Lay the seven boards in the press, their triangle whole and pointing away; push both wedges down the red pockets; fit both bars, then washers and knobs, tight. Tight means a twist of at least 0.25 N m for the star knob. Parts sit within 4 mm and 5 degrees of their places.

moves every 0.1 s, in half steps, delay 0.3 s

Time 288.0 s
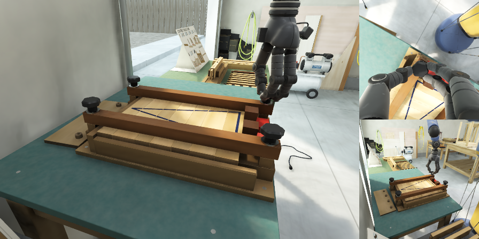C528 R560547379500600500514500401025t500475676i515526678m485520677e623417454

hold
hold
R501496497501526502500
R501496497501552502500
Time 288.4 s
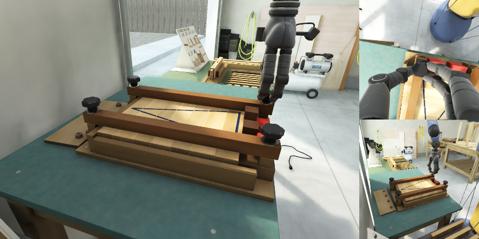C528 R560547379501600499481499402025t500475676i515526678m485520677e624417454

R502496499500560500500
R502496499499558498500e506496499
R501496497502544499500
R501496497502528499500
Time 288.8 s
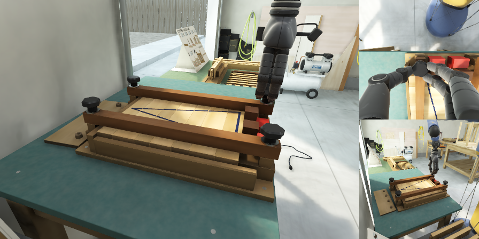C528 R560547379500600500463500407025t500475676i515526678m485520677e625418455

R501496497500514500500
hold
hold
Rt500511496i500490497m500494498
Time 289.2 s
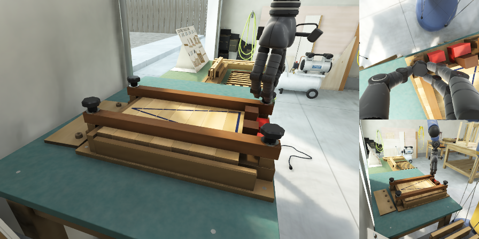C528 R560547379501600500435500424025t500475676i515526678m485520677e624418455

R501496497500502500500t500499500i500499500m500499500
Rt500498500i500501500m500501500
R503492496t500498500i500503500m500503500
R503470496t500497500i500504500m500504500
R503446496t500493500i500508500m500511500
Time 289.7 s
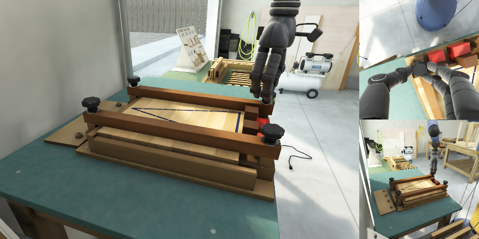C528 R560547379500600500435500424028t500474676i515527678m485520677e624418455

R508426493t500484500i500515500m500519501
R517416489t500478500i500521500m500525501e529452503
R523416488t500478500i500520500m500524501e533450503
R527428487t500486500e532456501
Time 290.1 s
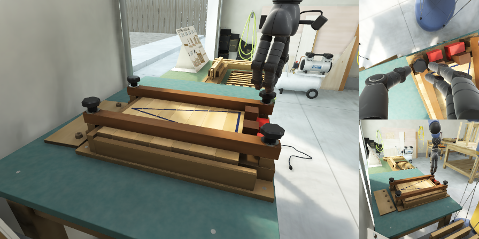C528 R560541380500600500434500425036t500470677i515531678m485526677e626414455

R522448490e521452498
R514466492e514452497
R508482493e510470497
R502492495
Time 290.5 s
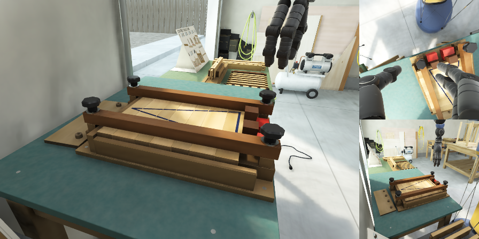C528 R565523378500600500434500425085t500445677i515553679m485553679e632404455

hold
hold
hold
hold
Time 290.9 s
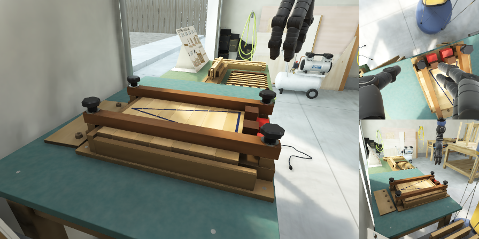C528 R567519377500600500434500425089t500444677i515555678m485555679e632396454

hold
hold
hold
R501498497
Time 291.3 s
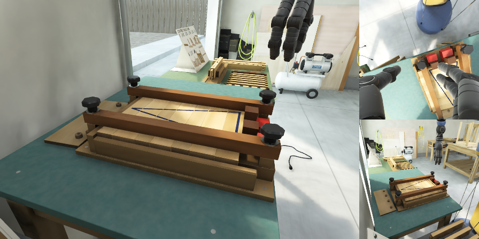C528 R567519377500600500434500425089t500443677i515555678m485555679e632396454

hold
hold
hold
hold
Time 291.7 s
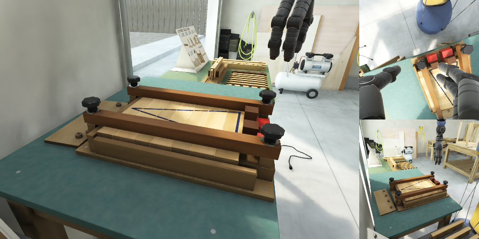C528 R567519377501600500434500425089t500443677i515555678m485555679e632396454

done
